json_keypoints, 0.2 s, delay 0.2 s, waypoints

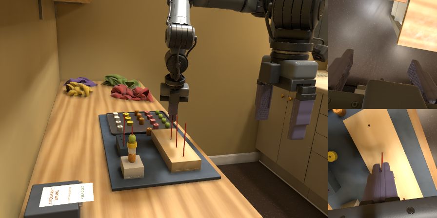R 443 -107 144, -6 -20 -98, -97 26 0, 2. L 390 372 293, 0 0 -100, 0 -100 0, 94. Base. Camera 746 806 471, -27 -92 -30, -96 27 4
{"right": {"points": [450.2, -83.7, 261.0, 454.3, -110.3, 143.6, 432.6, -104.5, 143.6]}, "left": {"points": [390.3, 372.2, 413.2, 390.4, 315.2, 293.2, 390.3, 429.2, 293.2]}, "base": [0.0, 0.0, 0.000]}

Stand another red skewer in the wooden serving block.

{"right": {"points": [450.3, -82.3, 258.6, 453.2, -109.5, 141.3, 433.9, -104.2, 141.3]}, "left": {"points": [390.5, 372.2, 413.0, 390.5, 315.2, 293.0, 390.5, 429.2, 293.0]}, "base": [-0.3, 0.5, 0.000]}
